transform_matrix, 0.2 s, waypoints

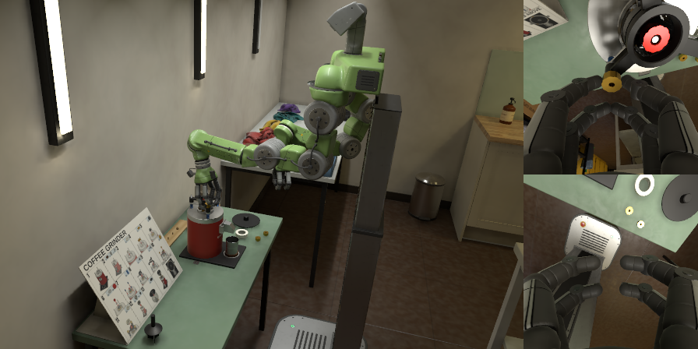R 259 -72 1020, 0 1 -100, 42 -91 -1, 20, tips 19 -18 131, 18 18 130, -18 18 130, -18 -18 130. L 499 122 995, -26 9 -96, -33 -94 0, 20, tips 20 19 147, 18 -18 147, -18 -6 144, -18 7 144. Base. Camera -52 1595 1811, 21 -89 -40, -96 -26 7
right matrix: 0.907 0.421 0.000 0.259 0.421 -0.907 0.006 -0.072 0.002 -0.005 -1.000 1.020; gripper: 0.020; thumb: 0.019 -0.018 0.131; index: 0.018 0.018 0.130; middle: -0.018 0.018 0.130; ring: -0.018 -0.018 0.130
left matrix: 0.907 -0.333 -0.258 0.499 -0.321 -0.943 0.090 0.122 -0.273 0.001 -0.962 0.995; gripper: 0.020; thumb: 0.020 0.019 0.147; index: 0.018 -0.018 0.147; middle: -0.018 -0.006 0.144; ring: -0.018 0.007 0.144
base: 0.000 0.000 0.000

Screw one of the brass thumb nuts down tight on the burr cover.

right matrix: 0.907 0.421 -0.001 0.258 0.421 -0.907 0.004 -0.071 0.001 -0.004 -1.000 1.020
left matrix: 0.907 -0.328 -0.262 0.496 -0.317 -0.945 0.087 0.123 -0.277 0.004 -0.961 0.994; gripper: 0.021; thumb: 0.019 0.020 0.146; index: 0.018 -0.019 0.146; middle: -0.018 -0.006 0.142; ring: -0.018 0.008 0.143
